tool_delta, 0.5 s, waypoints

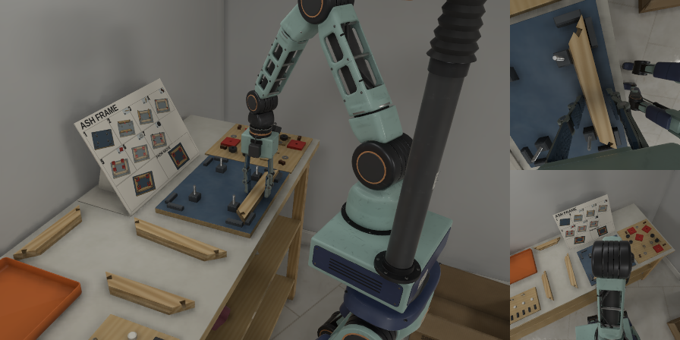R 34 731 1152, 0 100 0, 93 0 -36, 50. Base. Camera 772, 2 50 86, 100 -4 0

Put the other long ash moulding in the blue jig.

R494497467500500504500
